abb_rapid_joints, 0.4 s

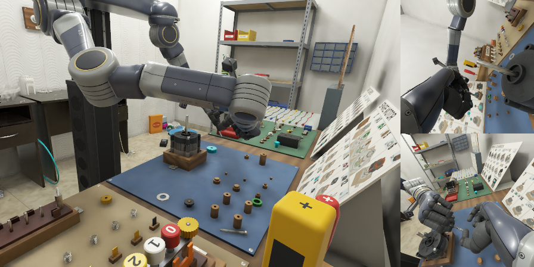R joints 13 66 -60 34 112 -94 -34, 513 -18 148, -72 30 -63, 38 92 0, 10, tips 18 29 107, 18 65 108, 7 44 74, -10 41 65, -22 39 59. L joints 65 33 -102 110 41 -24 -42, 480 -5 144, 68 -28 -68, -16 85 -51, 0, tips 17 -37 106, 19 -52 108, 6 -44 68, -10 -41 61, -21 -40 55. Torso joints 618. Base. Camera 764 -585 332, -49 82 -32, 85 53 6
T_ROB_R: MoveAbsJ [12.9,66.0,-60.0,34.1,111.6,-93.6,-33.8], vmax, fine, tool0;
T_ROB_R: g_MoveTo 10.3;
T_ROB_R: Set_thumb [17.8,29.1,106.5];
T_ROB_R: Set_index [17.8,65.0,107.7];
T_ROB_R: Set_middle [6.6,43.8,73.9];
T_ROB_R: Set_ring [-9.6,40.6,65.5];
T_ROB_R: Set_little [-21.5,38.9,59.2];
T_ROB_L: MoveAbsJ [65.4,33.4,-101.9,110.1,41.3,-24.3,-41.8], vmax, fine, tool0;
T_ROB_L: g_MoveTo 0.0;
T_ROB_L: Set_thumb [17.3,-37.1,106.1];
T_ROB_L: Set_index [19.4,-52.1,107.6];
T_ROB_L: Set_middle [6.4,-43.9,68.2];
T_ROB_L: Set_ring [-9.8,-40.9,61.1];
T_ROB_L: Set_little [-21.4,-40.2,55.2];
Set_torso [618.5];
Set_base [0.0,0.0,0.0];

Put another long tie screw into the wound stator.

T_ROB_R: MoveAbsJ [19.4,65.6,-61.1,45.7,108.4,-91.2,-29.1], vmax, fine, tool0;
T_ROB_R: g_MoveTo 10.6;
T_ROB_R: Set_thumb [17.7,28.3,106.7];
T_ROB_R: Set_index [18.5,64.3,107.5];
T_ROB_R: Set_middle [6.6,43.7,73.4];
T_ROB_R: Set_ring [-9.7,40.5,65.3];
T_ROB_R: Set_little [-21.2,39.0,58.6];
T_ROB_L: MoveAbsJ [60.6,31.7,-93.1,115.3,38.4,-41.5,-32.5], vmax, fine, tool0;
T_ROB_L: g_MoveTo 0.5;
T_ROB_L: Set_thumb [18.2,-38.2,105.1];
T_ROB_L: Set_index [19.9,-50.6,106.7];
T_ROB_L: Set_middle [6.3,-43.9,68.8];
T_ROB_L: Set_ring [-9.9,-40.4,61.6];
T_ROB_L: Set_little [-21.0,-40.2,55.2];
Set_base [0.1,0.1,0.0];
